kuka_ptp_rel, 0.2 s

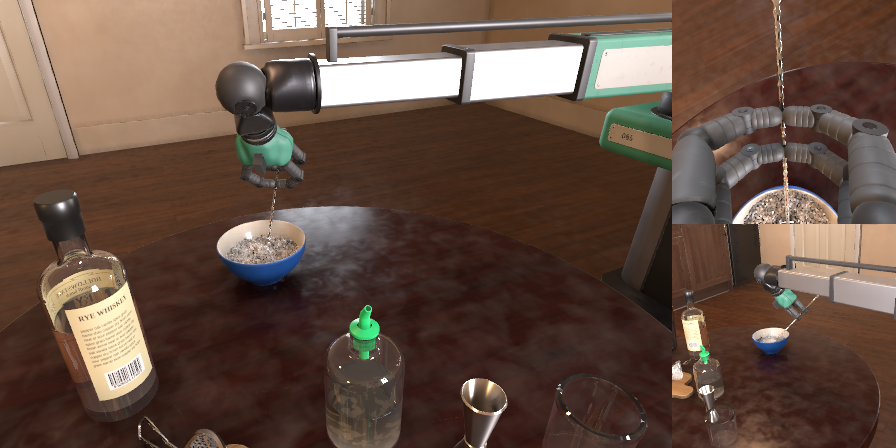R joints 9 181 200 -36 -103 -163, 826 -262 123, -31 -53 -79, -87 50 0, 0, tips 18 -8 130, 18 7 130, -18 7 130, -18 -7 130. Torso joints 439. Camera 1035 507 444, -34 -81 -47, -92 40 -2

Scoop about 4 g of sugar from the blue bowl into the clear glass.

PTP_REL {A1 0.84, A2 -2.2, A3 -2.3, A4 4.94, A5 1.96, A6 0.27}
